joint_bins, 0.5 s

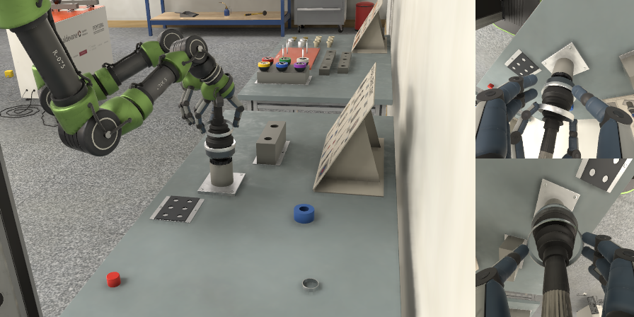R joints -38 13 100 -19 -76 -135, 509 100 189, 2 20 -98, -100 7 0, 77, tips 0 -47 145, 12 46 146, -12 47 146. L joints 7 -4 118 14 -79 -159, 478 185 182, -3 -44 -90, 95 27 -17, 50, tips 0 34 145, 12 -33 147, -12 -33 147. Torso joints 727. Base. Camera 224 -1252 706, 22 88 -41, 96 -26 -5

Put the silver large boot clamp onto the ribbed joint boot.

144 111 129 161 168 131 123 128 128 128 128 128 128 128 128 128 129 129 127 130 128 128 102 128 128 128 128 128 128 128 128 128 128 128 128 128
